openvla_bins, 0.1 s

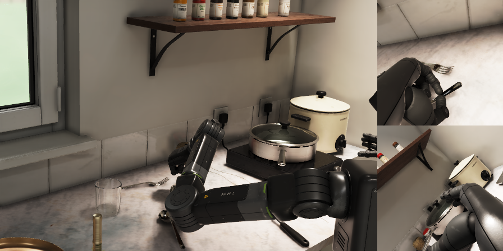R 542 62 1657, -92 -19 34, 39 -42 82, 96, tips 15 -12 123, 21 106 124, 4 106 125, -13 107 122, -28 104 102. L -19 166 1777, 5 84 54, 94 15 -31, 0, tips 18 -36 106, 19 -53 107, 6 -44 66, -10 -42 59, -22 -41 53. Camera 740, 6 -95 -29

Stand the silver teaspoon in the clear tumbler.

128 128 128 128 128 128 255 128 128 128 128 128 128 128 128 128 128 128 128 128 128 128 126 118 121 136 119 127 0 128 128 128 128 128 128 128 128 128 128 128 128 128 128 128
